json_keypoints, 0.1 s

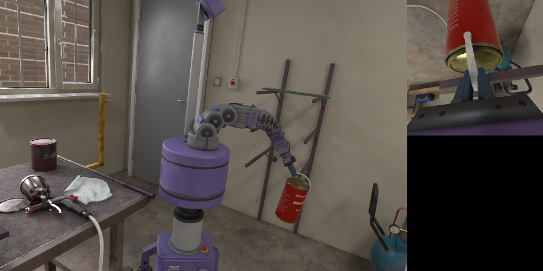R 710 245 746, 45 -35 -82, 62 78 0, 15. Base. Camera -197 -1266 1351, 17 95 -24, 98 -15 11
{"arm": {"points": [656.0, 287.5, 844.1, 698.9, 231.2, 745.7, 720.8, 258.8, 745.7]}, "base": [0.0, 0.0, 0.000]}

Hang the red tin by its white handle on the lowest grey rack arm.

{"arm": {"points": [654.5, 288.1, 843.2, 701.8, 237.2, 744.8, 714.9, 253.8, 744.8]}}
